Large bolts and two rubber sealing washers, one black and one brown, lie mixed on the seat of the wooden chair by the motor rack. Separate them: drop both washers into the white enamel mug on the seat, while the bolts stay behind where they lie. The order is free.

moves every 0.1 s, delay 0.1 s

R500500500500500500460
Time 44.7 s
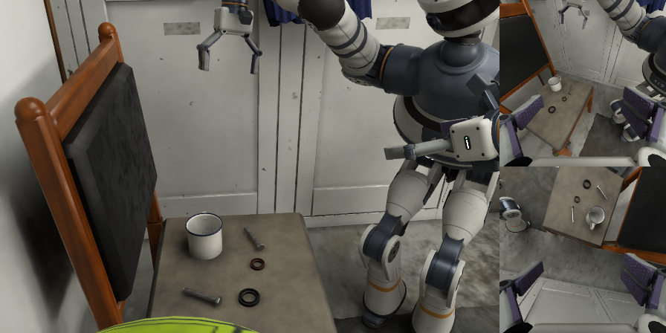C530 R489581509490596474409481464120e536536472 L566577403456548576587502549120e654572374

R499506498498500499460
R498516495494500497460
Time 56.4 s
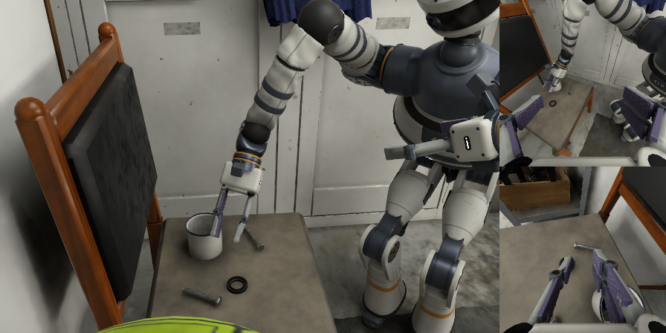C530 R486645437471574439405488530034e535543467 L566577403456548576587502549120e654572374

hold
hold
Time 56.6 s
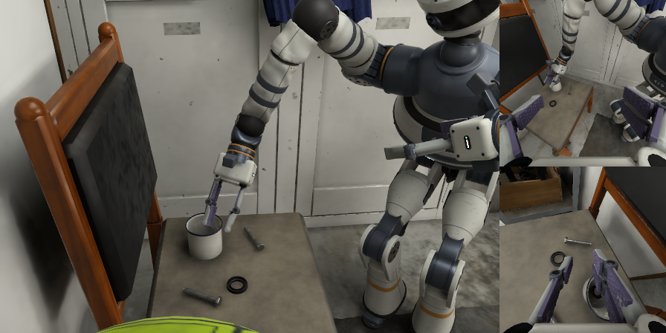C530 R483644442469574441407488534033e533542470 L566577403456548576587502549120e654572374

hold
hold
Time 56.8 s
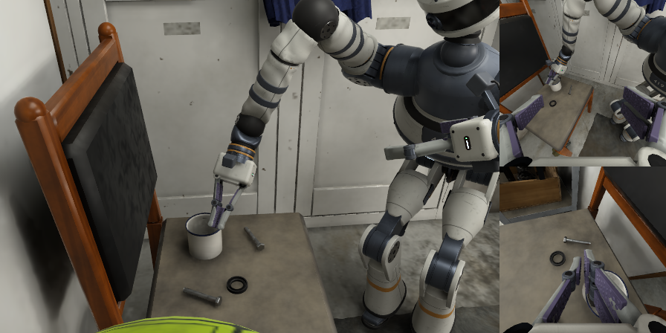C530 R483644442468575441407487534000e533542470 L566577403456548576587502549120e654572374

R502501497500500500540
R504503493500500500540
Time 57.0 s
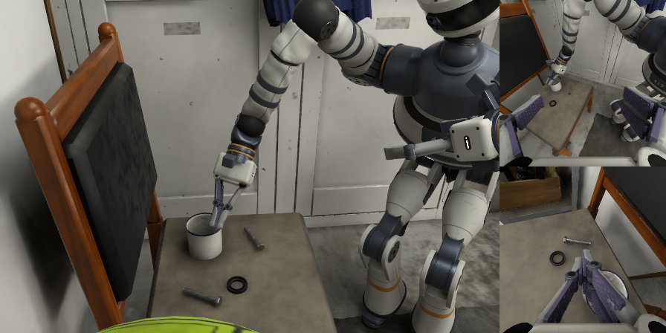C530 R483644442468575441407487534000e533542470 L566577403456548576587502549120e654572374

R507505489500499500540
R510508486500499500540
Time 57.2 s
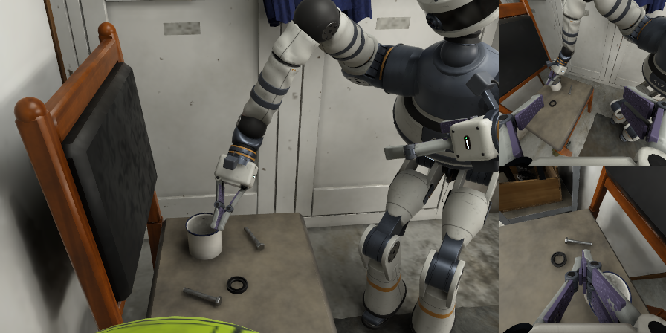C530 R484645440469575441407487534000e534543468 L566577403456548576587502549120e654572374

R514516479500499500540
R518525474500499500540
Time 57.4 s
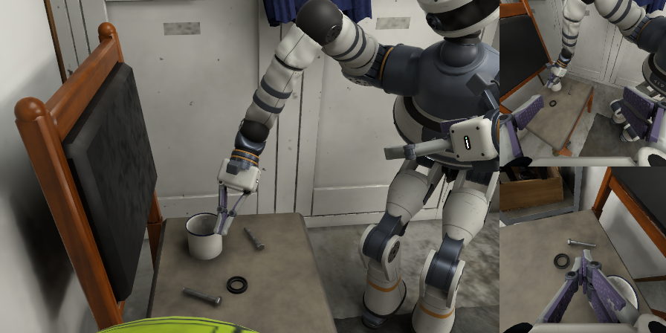C530 R487648437469575441406487533000e535545466 L566577403456548576587502549120e654572374

R517530474499499500540
R515531479499499500540
